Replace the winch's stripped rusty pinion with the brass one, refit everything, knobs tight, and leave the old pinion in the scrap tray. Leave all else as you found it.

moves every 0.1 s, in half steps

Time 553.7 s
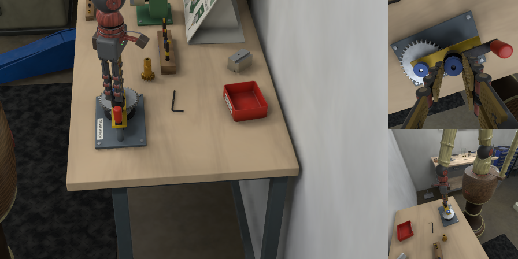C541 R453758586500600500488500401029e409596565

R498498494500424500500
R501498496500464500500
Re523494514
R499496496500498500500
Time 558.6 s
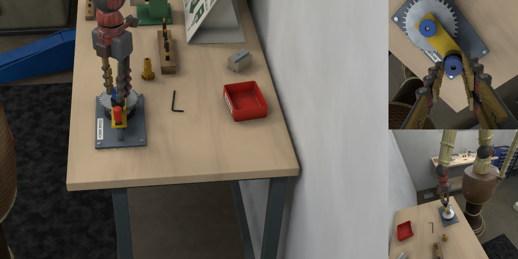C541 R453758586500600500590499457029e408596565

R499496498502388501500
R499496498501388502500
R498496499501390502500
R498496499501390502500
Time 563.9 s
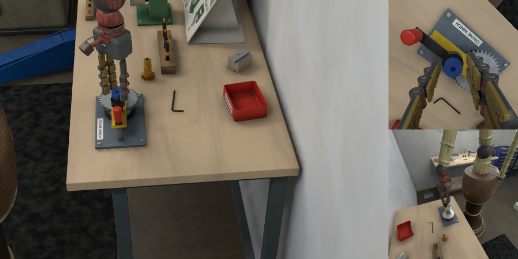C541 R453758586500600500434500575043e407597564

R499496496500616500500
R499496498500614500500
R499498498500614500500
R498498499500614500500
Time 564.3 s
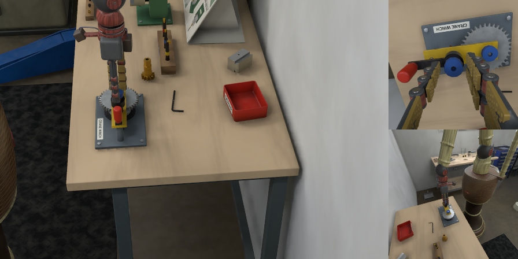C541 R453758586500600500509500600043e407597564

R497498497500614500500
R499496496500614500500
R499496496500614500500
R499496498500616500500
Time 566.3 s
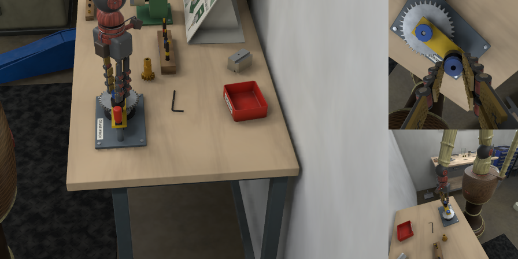C541 R453758586500600500582500443030e407597564

R499496498502386499500
R499496498502386499500
R499496498502384499500
R498496499502384499500
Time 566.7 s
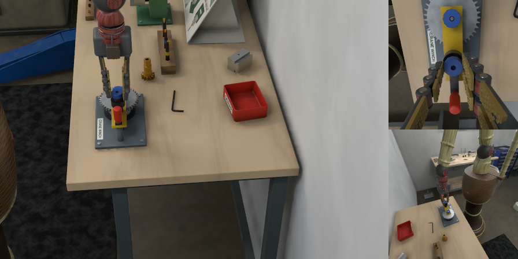C541 R453758586500600500598500521029e407597564

R498494499502386499500
R498494499501386502500
R498494499501384502500
R497496497500384500500
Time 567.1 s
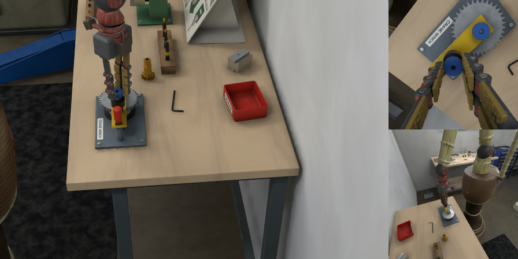C541 R453758586500600500551500586029e407597564

R495498497502384499500
R495498497501384502500
R495496497501386502500
R495496497501386502500
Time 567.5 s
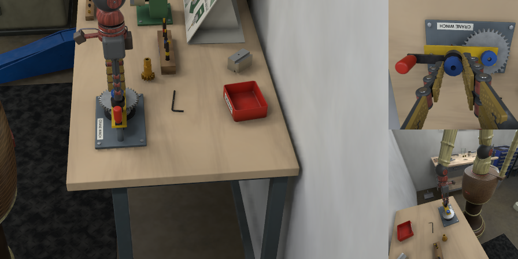C541 R453758586501600500473500596029e406597564

R495496497500384500500
R497496497499384502500
R496498495499384502500
R496498495501386502500
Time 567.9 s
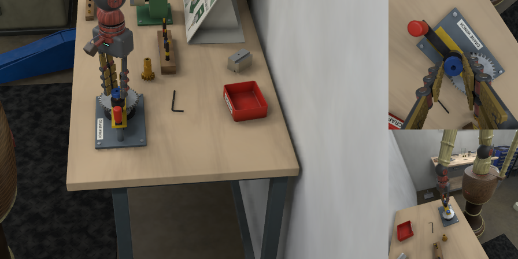C541 R453758586500600500411500545029e406597564

R496498495500386500500
R496496495500384500500
R496496495500384500500
R496496495500384500500
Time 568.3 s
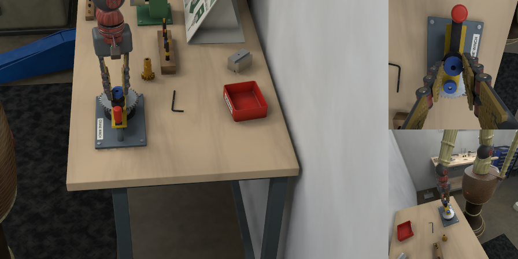C541 R453757586501600501406501466029e406597563

R498496494498384501500
R498496494498386501500
R498496494498386501500
R498496494500384500500
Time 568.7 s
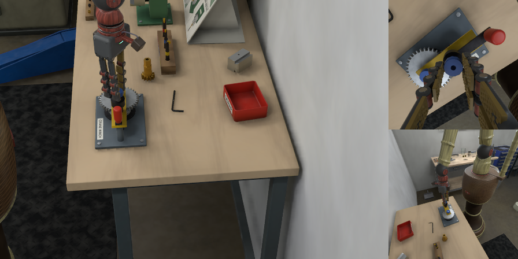C541 R453757586500600500461500408029e406597563

R499496496500384500500
R499496496500392500500
R499496496500430500500
R499496496500472500500
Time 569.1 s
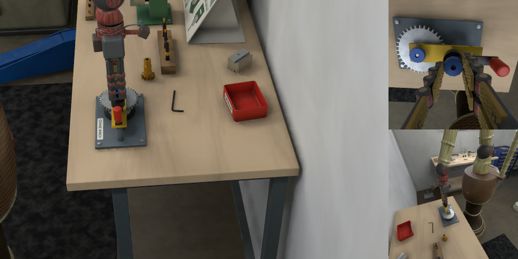C541 R453757586500600500522500402029e406597563

hold
hold
R503474497500508500500
R513456494500518500500
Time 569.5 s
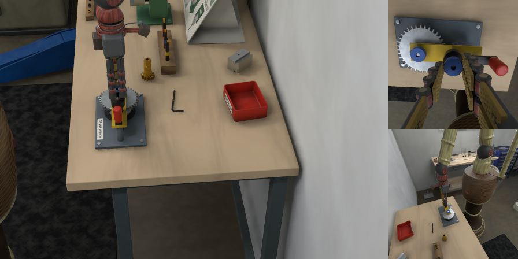C541 R453754586501600500519500402029e405596563

R543470484500534500500
R570508476500550500500
R588546473500560500500
R589566475500562500500
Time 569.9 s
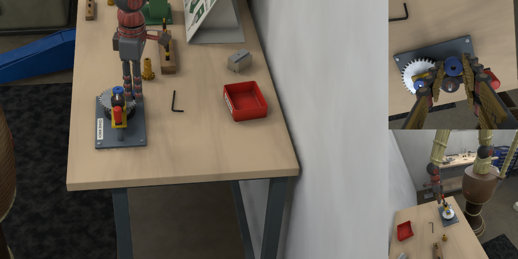C541 R468758582499600500483500401029e412600561

R578578474499562498500
R568580475499562498500
R554582479499560496500
R545578481499554496500
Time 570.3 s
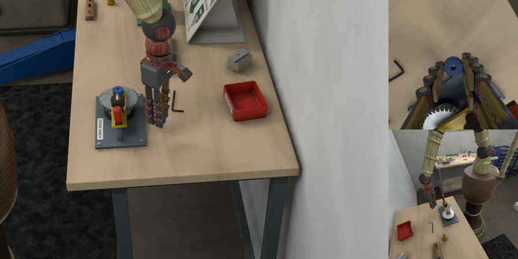C541 R482775578499600500443500418029e428615561

R528568488499540496500
R513552494499526498500
R504526499499514498500
R498506501
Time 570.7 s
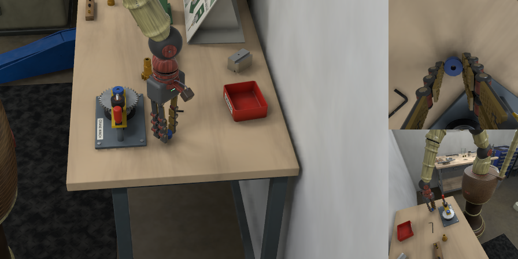C541 R485785577500600500430500428029e434625561

hold
hold
hold
hold
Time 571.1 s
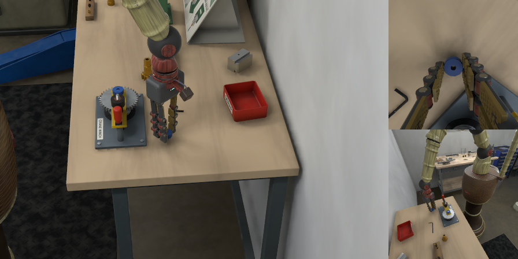C541 R485784577500600500430500428029e434625562

hold
R500496500
R498496501
hold
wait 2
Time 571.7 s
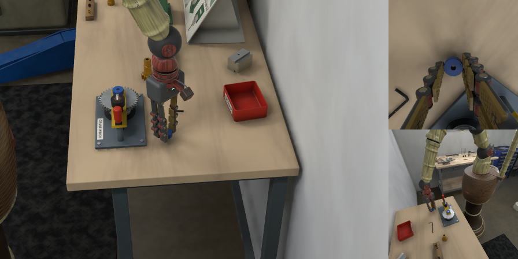C541 R485784577500600500430500428029e434625562

R498504499
R498512499
R496516499
R498512501500498500515
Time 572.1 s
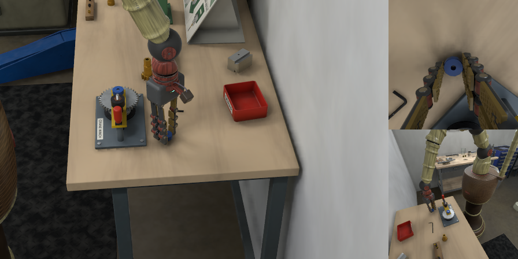C541 R485787577500600500430500428029e435626562

hold
R496500499
hold
hold
